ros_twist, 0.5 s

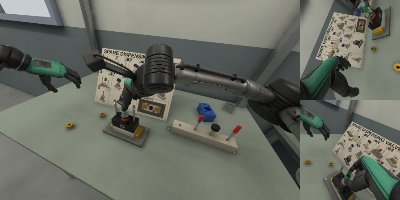R 493 -27 148, 13 30 -95, 99 -10 11, 7, tips 15 31 124, 16 61 125, 7 45 62, -10 43 56, -22 42 51. L 672 208 136, 39 1 -92, -21 97 -8, 70, tips 15 -5 125, 21 -89 126, 4 -89 125, -12 -90 122, -28 -91 109. Base. Head -16 22. Camera 205 -25 377, 77 -25 -59, -26 -96 7

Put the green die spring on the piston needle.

right_twist: {linear: {x: -0.001, y: -0.003, z: -0.010}, angular: {x: 0.00, y: 0.00, z: 0.00}}
right_gripper: {position: 0.000}
right_thumb: {thumb_x: 0.000, thumb_y: 0.000, thumb_z: 0.000}
right_index: {index_x: 0.000, index_y: 0.000, index_z: 0.000}
right_middle: {middle_x: 0.000, middle_y: 0.000, middle_z: 0.000}
right_ring: {ring_x: 0.000, ring_y: 0.000, ring_z: 0.000}
right_little: {little_x: 0.000, little_y: 0.000, little_z: 0.000}
left_twist: {linear: {x: 0.000, y: 0.000, z: 0.000}, angular: {x: 0.00, y: 0.00, z: 0.00}}
left_gripper: {position: 0.070}
left_thumb: {thumb_x: 0.000, thumb_y: 0.000, thumb_z: 0.000}
left_index: {index_x: 0.000, index_y: 0.000, index_z: 0.000}
left_middle: {middle_x: 0.000, middle_y: 0.000, middle_z: 0.000}
left_ring: {ring_x: 0.000, ring_y: 0.000, ring_z: 0.000}
left_little: {little_x: 0.000, little_y: 0.000, little_z: 0.000}
cmd_vel: {linear: {x: 0.000, y: 0.000}, angular: {z: 0.000}}
head: {pan: 0.00, tilt: 0.00}
